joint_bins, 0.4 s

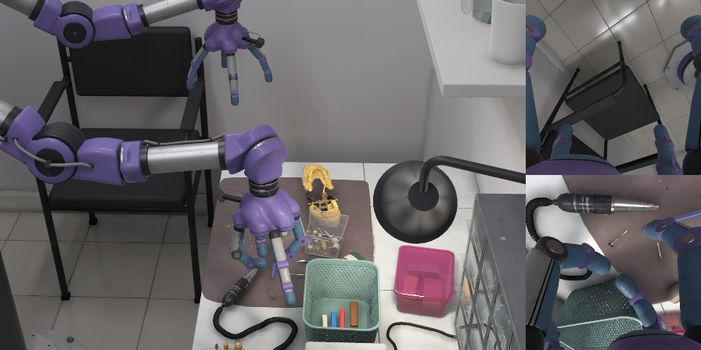R joints 48 17 47 43 -113 20, 727 -477 83, 3 -11 -99, 99 11 2, 16, tips 0 -18 163, 67 0 186, 0 18 163, -146 0 157. L joints 49 0 55 48 -131 138, 736 258 130, 0 0 -100, 0 -100 0, 195, tips 0 110 179, 110 0 179, 0 -110 179, -110 0 179. Camera 533 -1718 1186, 12 81 -57, 99 -16 -2

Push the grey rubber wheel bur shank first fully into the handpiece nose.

130 126 109 114 152 115 21 128 128 128 109 128 124 128 128 128 128 128 128 128 128 128 128 128 128 255 128 128 128 128 128 128 128 128 128 128 128 128
